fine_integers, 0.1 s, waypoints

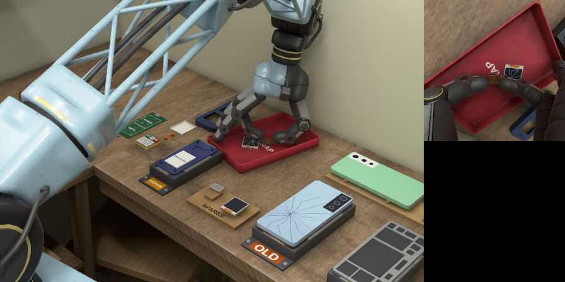R 844 68 15, -20 5 -98, -50 86 15, 17, tips 0 -22 158, 30 102 172, 0 18 160, -30 104 172. Camera -268 -545 806, 70 47 -53, 57 -82 2
84425,6785,1481,7836,-28482,-1515,1654,0,-2195,15847,3034,10244,17193,0,1789,16031,-3034,10358,17189

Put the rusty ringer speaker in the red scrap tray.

84396,6772,1511,7686,-28573,-1485,2442,0,-2500,15849,3034,11484,16444,0,2232,16026,-3034,11448,16532
